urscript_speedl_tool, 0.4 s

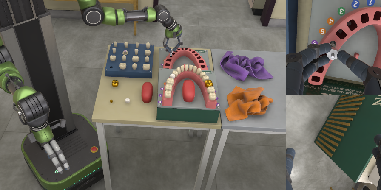R -290 940 610, 33 85 -41, 53 -53 -67, 126, tips 0 -75 146, 12 74 147, -12 74 147. L 168 1061 1410, 0 100 0, 100 0 9, 11, tips 0 15 145, 12 -12 146, -12 -13 146. Base. Camera 1153, 1 71 70, 100 -1 0

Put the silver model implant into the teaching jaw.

speedl(in_tool([0.000, 0.000, 0.000, 0.00, 0.00, 0.00]), a=5) # right
rq_move(0) # right
set_thumb([0.000, 0.000, 0.000]) # right
set_index([0.000, 0.000, 0.000]) # right
set_middle([0.000, 0.000, 0.000]) # right
speedl(in_tool([0.000, 0.001, 0.037, 0.00, 0.00, 0.00]), a=5) # left
rq_move(255) # left
set_thumb([0.000, 0.000, 0.000]) # left
set_index([0.000, 0.000, 0.000]) # left
set_middle([0.000, 0.000, 0.000]) # left
set_base([0.000, 0.000, 0.000])
